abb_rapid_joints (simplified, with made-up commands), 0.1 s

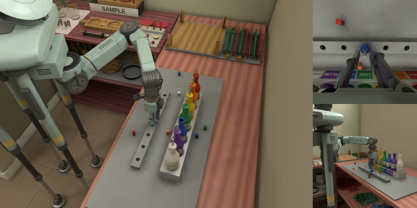R joints -40 104 81 124 74 89 119, 581 -159 76, 0 0 -100, 40 92 0, 27. Torso joints 608. Base. Camera 554 -883 981, 4 67 -74, 99 -10 -4
MoveAbsJ [-40.1,103.6,81.5,124.2,74.1,89.1,118.6], v10, fine, tool0;
g_MoveTo 26.6;
Set_torso [608.5];
Set_base [0.0,0.0,0.0];

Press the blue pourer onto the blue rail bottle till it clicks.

MoveAbsJ [-40.1,103.2,82.3,124.6,75.0,88.6,118.5], v60, fine, tool0;
Set_base [-0.1,0.1,0.0];
